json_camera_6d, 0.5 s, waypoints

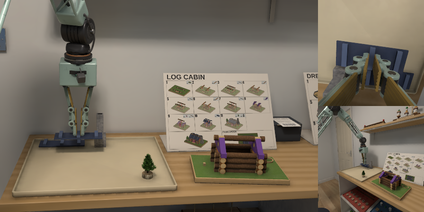R -277 76 1412, -6 94 34, -99 -1 -16, 11. Base. Camera 1355, 3 -97 -25
{"arm": {"position": [-0.277, 0.076, 1.412], "rotation": [0.153, 0.342, -0.927, -0.986, -0.005, -0.164], "gripper": 0.011}, "base": [0.000, 0.000, 0.000]}

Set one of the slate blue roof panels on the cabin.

{"arm": {"position": [-0.082, 0.059, 1.396], "rotation": [0.119, 0.180, -0.976, -0.993, -0.003, -0.122], "gripper": 0.006}, "base": [0.000, 0.000, 0.000]}
